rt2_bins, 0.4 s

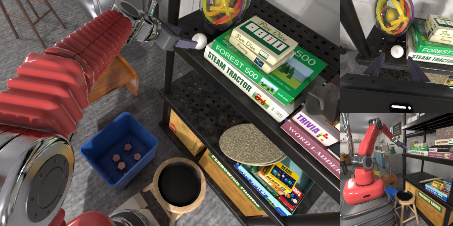R 706 417 1096, 83 0 -56, -1 -100 -1, 75. Camera 289 22 1567, 34 35 -87, 78 -62 6

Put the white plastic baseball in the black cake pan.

0 151 126 113 128 128 128 109
